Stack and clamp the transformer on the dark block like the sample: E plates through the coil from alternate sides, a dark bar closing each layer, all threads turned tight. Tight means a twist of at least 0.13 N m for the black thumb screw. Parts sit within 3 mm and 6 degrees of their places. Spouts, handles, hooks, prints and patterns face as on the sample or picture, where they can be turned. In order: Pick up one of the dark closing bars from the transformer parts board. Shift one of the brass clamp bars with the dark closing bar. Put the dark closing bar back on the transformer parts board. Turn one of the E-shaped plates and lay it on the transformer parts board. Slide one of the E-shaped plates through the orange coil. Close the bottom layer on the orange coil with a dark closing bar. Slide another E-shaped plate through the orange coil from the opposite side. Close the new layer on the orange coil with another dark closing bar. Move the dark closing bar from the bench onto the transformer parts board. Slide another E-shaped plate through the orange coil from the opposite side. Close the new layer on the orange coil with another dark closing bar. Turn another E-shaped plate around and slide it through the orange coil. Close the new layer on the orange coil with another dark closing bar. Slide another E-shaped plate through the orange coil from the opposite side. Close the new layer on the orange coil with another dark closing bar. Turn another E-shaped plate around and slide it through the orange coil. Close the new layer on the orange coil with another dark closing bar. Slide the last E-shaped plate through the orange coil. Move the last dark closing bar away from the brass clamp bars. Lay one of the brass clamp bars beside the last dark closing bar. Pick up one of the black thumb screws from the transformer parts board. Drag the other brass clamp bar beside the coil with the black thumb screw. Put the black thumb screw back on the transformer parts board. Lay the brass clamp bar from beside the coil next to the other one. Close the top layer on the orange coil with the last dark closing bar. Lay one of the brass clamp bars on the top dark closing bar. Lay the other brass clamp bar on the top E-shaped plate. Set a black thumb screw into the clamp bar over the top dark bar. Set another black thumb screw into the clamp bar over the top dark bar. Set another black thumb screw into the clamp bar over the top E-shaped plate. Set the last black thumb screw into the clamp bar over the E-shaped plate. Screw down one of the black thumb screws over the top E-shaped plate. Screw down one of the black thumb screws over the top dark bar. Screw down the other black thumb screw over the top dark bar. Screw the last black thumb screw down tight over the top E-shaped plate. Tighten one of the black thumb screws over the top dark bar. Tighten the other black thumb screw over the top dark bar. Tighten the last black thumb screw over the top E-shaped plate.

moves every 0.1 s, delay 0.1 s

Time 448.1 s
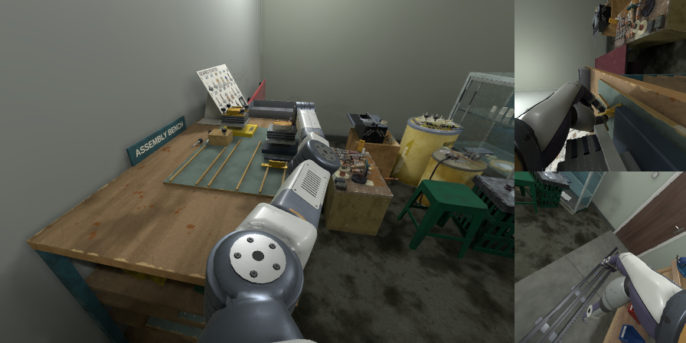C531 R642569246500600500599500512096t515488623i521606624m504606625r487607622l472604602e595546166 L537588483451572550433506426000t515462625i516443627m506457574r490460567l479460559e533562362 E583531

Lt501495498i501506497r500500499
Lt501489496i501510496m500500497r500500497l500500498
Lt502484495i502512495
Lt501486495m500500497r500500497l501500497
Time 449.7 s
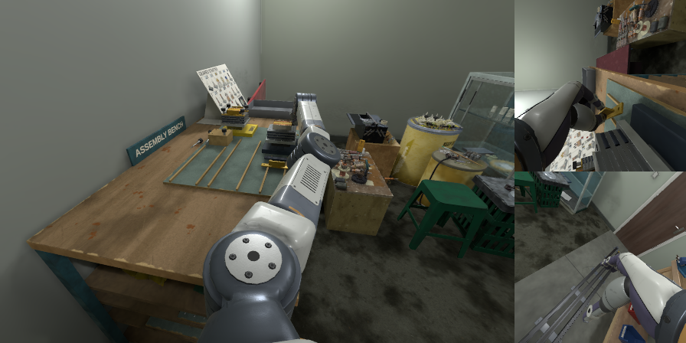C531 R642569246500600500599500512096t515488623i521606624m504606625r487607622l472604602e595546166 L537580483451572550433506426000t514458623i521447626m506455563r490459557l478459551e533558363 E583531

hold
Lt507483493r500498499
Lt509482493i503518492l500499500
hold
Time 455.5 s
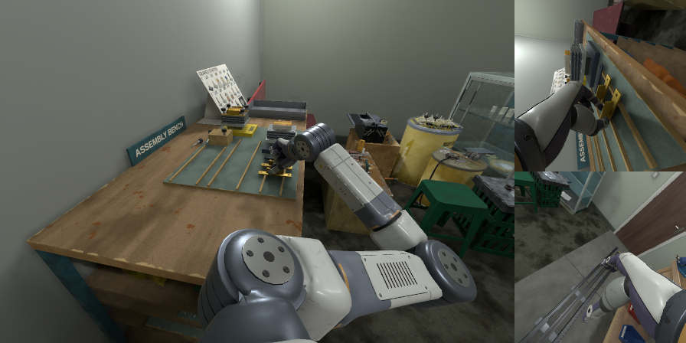C531 R642569246500600500599500512096t515488623i521606624m504606625r487607622l472604602e595546166 L512586399438576521472504404007t515469624i516438625m506457573r490460564l479461558e574586307 E583531

Lr500500502
R500499500 L500499500
R500494500e500494500 L500495500e501493500
R500487500e500488500 L500488500e501486500
R500481500e500482500 L500481500e500481501
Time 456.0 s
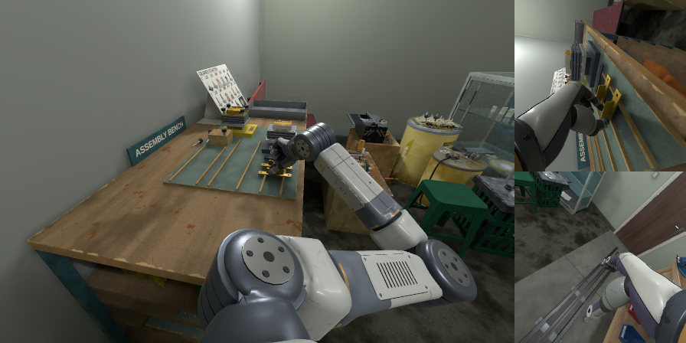C531 R642568246500600500599500512096t515488623i521606624m504606625r487607622l472604602e595546166 L512586398438576521472504404007t515469624i515438625m507457574r490460566l479461560e575586307 E583531

R500476500e500478501 L500476500e500478502
R500476500e500478501 L500476500e500477502
R500479500e500479500 L500478500e500478501
R500481500e500480500 L500480500e500479501
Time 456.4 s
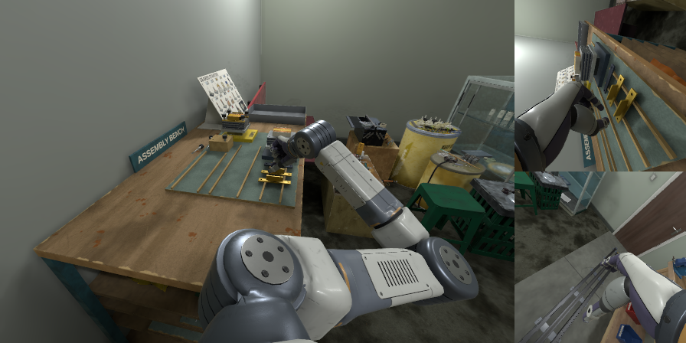C531 R642566246500600500599500512096t515488623i521606624m504606625r487607622l472604602e595545167 L512584398438576521472504404007t515469624i515438625m507457574r490460566l479461560e575585308 E583531

R500481500e500481500 L500481500e500481501
R500481500e500482500 L500482500e499482501
R500482500e500482500 L500482500e499482500
R500481500e500481500 L500481500e500480500
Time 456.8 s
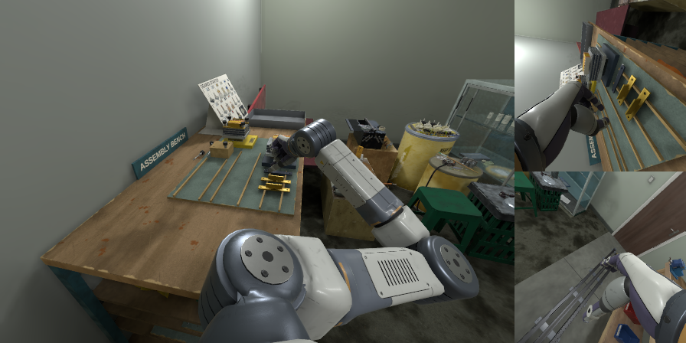C531 R642566246500600500599500512096t515488623i521606624m504606625r487607622l472604602e595545167 L512584399438576521472504404007t515469624i515438625m507457574r490460566l479461560e575584308 E583531

R500481500e500481500 L500481500e500480500
R500482500e500481500 L500481500e499481500
R500480500e500480500 L500480500e499480500
R500478500e500478500 L500479500e500478500
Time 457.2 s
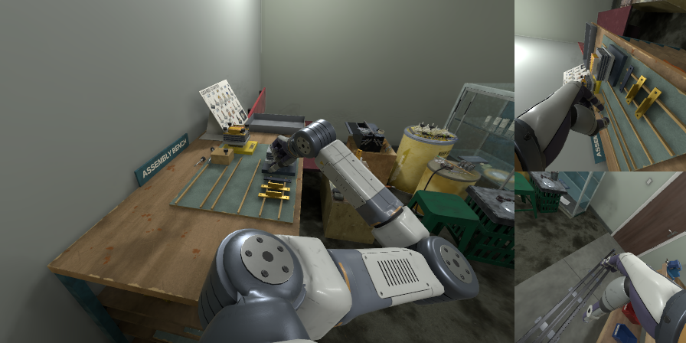C531 R642567246500600500599500512096t515488623i521606624m504606625r487607622l472604602e595545167 L512584399438576521472504404007t515469624i515438625m507457574r490460566l479461560e575585308 E583531

R500478500e500478500 L500479500e500478500
R500480500e500479500 L500480500e500480500
R500481500e500480500 L501480500e500480500
R500483500e500482499 L500483500e499482500
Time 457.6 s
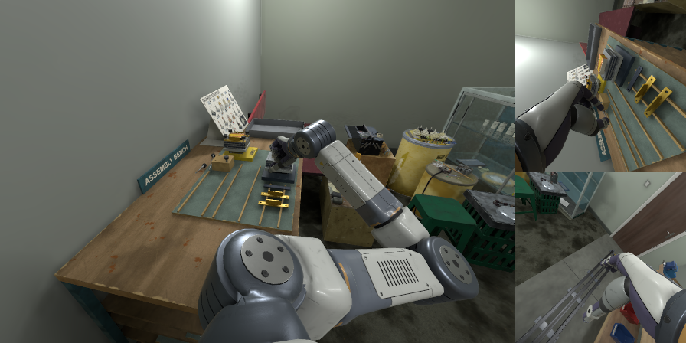C531 R642567246500600500599500512096t515488623i521606624m504606625r487607622l472604602e595545167 L512584399438576521472504404007t515469624i515438625m507457574r490460566l479461560e575585308 E583531

R500488500e501485499 L500488500e499485498
R500494500 L500494500e498492499
hold
hold
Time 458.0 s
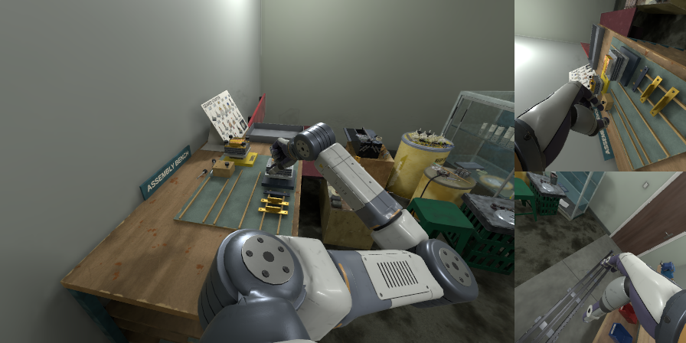C531 R642569246500600500599500512096t515488623i521606624m504606625r487607622l472604602e595546166 L513586399438576522472505404007t515469624i515438625m507457574r490460566l479461560e575586307 E583531

hold
hold
hold
Lt500505501i499492501m499499503
Lt499524502i499472499m499491519r500500509l501501503
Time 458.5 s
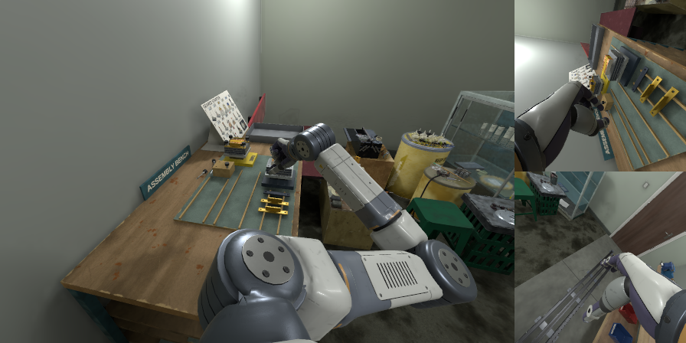C531 R642569246500600500599500512096t515488623i521606624m504606625r487607622l472604602e595546166 L512586399438576521472504404007t515469624i515438625m507457574r490460566l479461560e575586307 E583531

Lt499547496i502449492m497462539r498483537l500497523
Lt498555486i505445483m496432534r494444548l495469544
Lt500544481i506463485m497425514r498420531l490428531
Lt500525484i505480488m502453498r500431505l490422503
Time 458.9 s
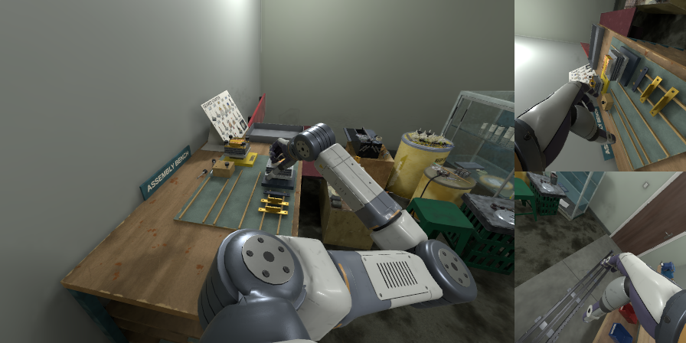C531 R642569246500600500599500512096t515488623i521606624m504606625r487607622l472604602e595546166 L512586399438576521472504404090t514511623i516390619m501423613r488444603l478458585e574586307 E583531

Lt501510491m502477493l494447484
Lm502491496r501484492l500480485
Lt501498502i500505504m501500502r500498501l503498498
L501499503499497498500t501490508i500514510m500510509r500509508l504508508
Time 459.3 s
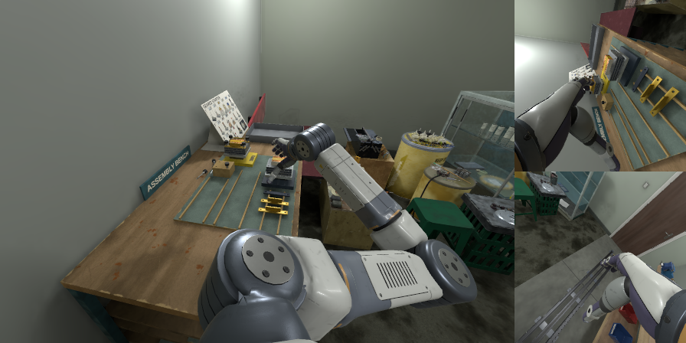C531 R642569246500600500599500512096t515488623i521606624m504606625r487607622l472604602e595546166 L512586399438576521472504404096t515536607i521370608m504372609r488375608l468380589e574586307 E583531

L501498507499494496500t500488509i500514510l502507507
L502504511499487491500t500488509i500512509m500512509r500511508l501508507
L502513515499480487500i500504503m500505504r500505503
L503521518500476484500i500504502m500505503r500503502
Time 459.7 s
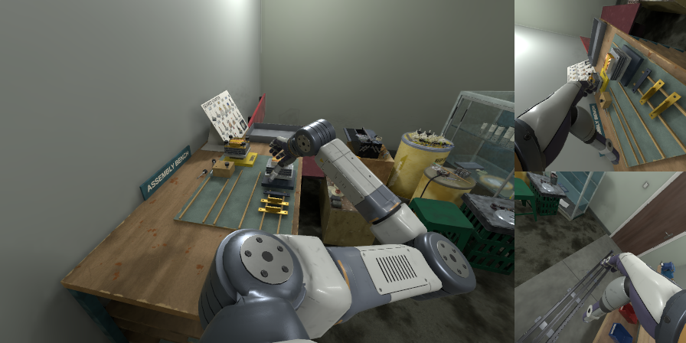C531 R642569246500600500599500512096t515488623i521606624m504606625r487607622l472604602e595546166 L513586401442580514482505402096t515525616i521384618m504383619r488384616l472388597e575583310 E583531

L503524520501473482500t500497501i500502501
L503525519503471481500t500501500i500503502
L502525519505470481500t500500499i500504502m500503501
L502525518508471482500t500502499i500501500m500501500
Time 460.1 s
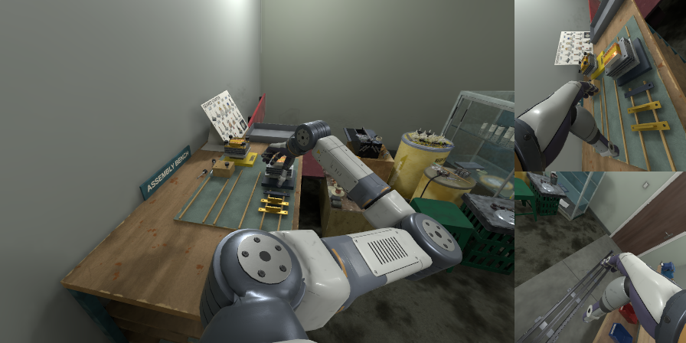C531 R642569246500600500599500512096t515488623i521606624m504606625r487607622l472604602e595546166 L515596408461592496521505402096t515520619i521388621m504387622r488387618l473392600e573579318 E583531

L502525518510471482500t500497501i500499499l499497498
L503525517512471483500t500498501m500499500
L503525516513471485500l499497498
L503525515514472487500l500499499
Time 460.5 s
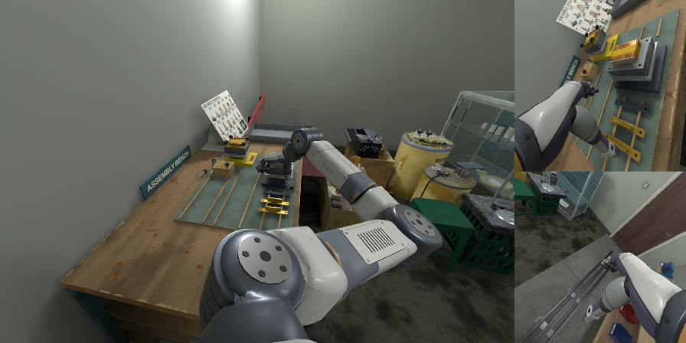C531 R642569246500600500599500512096t515488623i521606624m504606625r487607622l472604602e595546166 L517607415488599498561506421096t515519619i521389621m504388622r488387618l472391599e570581324 E583531

L503524514514473489500
L504522512514476492500
L504519511513479494500
L503516508511483495500
